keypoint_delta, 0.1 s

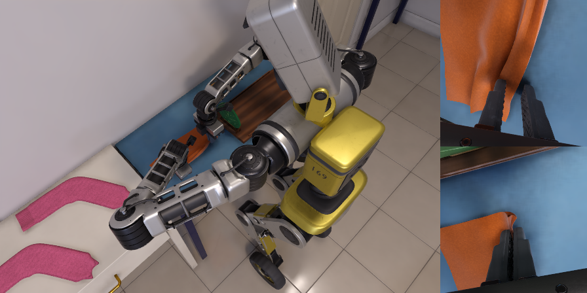R -107 989 668, 0 100 0, 67 0 -74, 3. L -233 997 543, -20 96 22, 64 30 -71, 20. Base. Camera 1796, -6 84 54, 100 8 0

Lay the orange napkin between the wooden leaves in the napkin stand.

R500500501497499502503499496 L497500503498500503498500502 B500500500
